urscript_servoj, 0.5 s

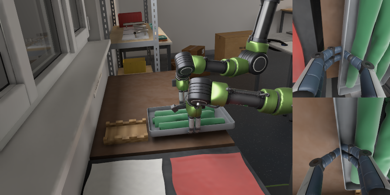R joints -15 7 98 -41 -112 -86, 487 -180 852, 0 0 -100, 3 100 0, 0, tips 0 -8 144, 12 6 146, -12 6 147. L joints -9 5 96 51 -90 103, 494 39 853, 1 -21 -98, -3 -98 21, 0, tips 0 10 144, 12 -5 146, -12 -5 145. Torso joints 656. Base. Camera 694 903 1370, -3 -92 -39, -100 7 -7
servoj([-0.2666, 0.1148, 1.7039, -0.7208, -1.9503, -1.5058]) # right
rq_move(255) # right
set_thumb([0.000, -0.008, 0.144]) # right
set_index([0.012, 0.006, 0.146]) # right
set_middle([-0.012, 0.006, 0.147]) # right
servoj([-0.1574, 0.0956, 1.6711, 0.8964, -1.5793, 1.7953]) # left
rq_move(255) # left
set_thumb([0.000, 0.010, 0.144]) # left
set_index([0.012, -0.005, 0.146]) # left
set_middle([-0.012, -0.005, 0.145]) # left
set_torso([0.656])
set_base([0.000, 0.000, 0.0000])

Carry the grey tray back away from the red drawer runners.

servoj([-0.2675, 0.1145, 1.7068, -0.7229, -1.9524, -1.5066]) # right
set_thumb([0.000, 0.012, 0.133]) # right
set_index([0.012, -0.009, 0.138]) # right
set_middle([-0.012, -0.012, 0.138]) # right
servoj([-0.1557, 0.0943, 1.6756, 0.8991, -1.5811, 1.7958]) # left
set_thumb([0.000, -0.010, 0.134]) # left
set_index([0.012, 0.010, 0.137]) # left
set_middle([-0.012, 0.009, 0.138]) # left
set_base([0.000, -0.011, 0.0000])
